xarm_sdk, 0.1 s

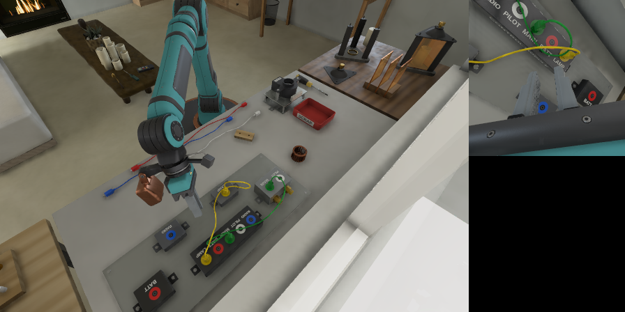R 683 -610 953, 51 -11 -85, 65 -60 47, 21. Camera 952 -746 1533, -43 45 -78, 74 67 -1
arm.set_servo_cartesian([683.0, -610.3, 953.1, 151.4, -13.5, 54.1])
arm.set_gripper_position(161)

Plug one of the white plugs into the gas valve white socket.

arm.set_servo_cartesian([656.2, -546.0, 946.9, 153.5, 7.8, 79.8])
arm.set_gripper_position(184)
